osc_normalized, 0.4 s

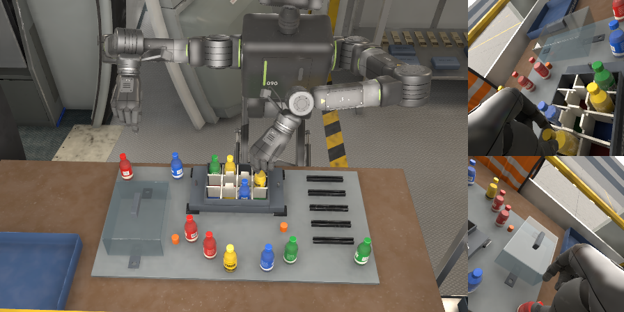R 400 -428 214, 6 0 -100, 100 0 6, 20, tips 15 23 125, 15 71 125, 6 44 75, -10 40 66, -22 39 60. L 472 -84 122, 2 -4 -100, -70 71 -4, 3, tips 15 -33 124, 16 -57 126, 7 -45 62, -10 -43 56, -22 -41 51. Base. Camera 1336 -132 1087, -69 -2 -73, -3 100 0

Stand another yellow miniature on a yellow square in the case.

[-0.002, 0.000, 0.001, 0.000, 0.000, 0.000, 0.59, 0.000, 0.000, 0.000, 0.000, 0.000, 0.000, 0.000, 0.000, 0.000, 0.000, 0.000, 0.000, 0.000, 0.000, 0.000, -0.001, 0.001, -0.052, 0.002, 0.005, 0.000, 1.00, 0.000, 0.000, 0.000, 0.000, 0.000, 0.000, 0.000, 0.000, 0.000, 0.000, 0.000, 0.000, 0.000, 0.000, 0.000, 0.000, 0.000, 0.000]
